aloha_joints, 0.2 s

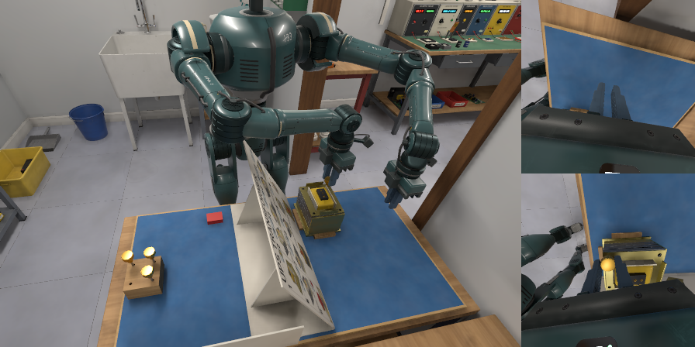R joints 82 -1 -95 83 -97 84 -3, 406 90 133, 0 0 -100, 100 -5 0, 24. L joints 88 36 -106 77 -88 72 117, 541 226 105, 0 0 -100, 97 -23 0, 13. Torso joints 493. Base. Camera 869 -382 693, -67 34 -66, 42 91 4
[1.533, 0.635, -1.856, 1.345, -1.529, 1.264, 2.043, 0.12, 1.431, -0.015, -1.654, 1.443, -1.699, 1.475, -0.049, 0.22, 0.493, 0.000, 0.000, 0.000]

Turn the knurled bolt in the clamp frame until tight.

[1.533, 0.634, -1.856, 1.345, -1.530, 1.264, 2.045, 0.12, 1.418, -0.009, -1.635, 1.446, -1.714, 1.491, 0.471, 0.11, 0.493, 0.000, 0.000, 0.000]
